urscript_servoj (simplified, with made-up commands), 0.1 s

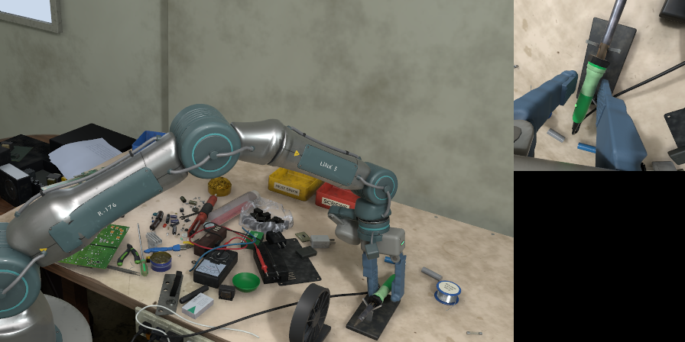R joints -5 54 62 -13 60 -33, 763 11 780, 10 -18 -98, -68 70 -20, 36. Torso joints 19. Camera 187 -929 1590, 26 85 -45, 96 -27 6
servoj([-0.0810, 0.9422, 1.0750, -0.2248, 1.0437, -0.5777])
rq_move(153)
set_torso([0.019])

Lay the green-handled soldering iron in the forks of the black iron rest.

servoj([-0.1126, 0.8941, 1.2012, -0.3805, 0.9063, -0.4137])
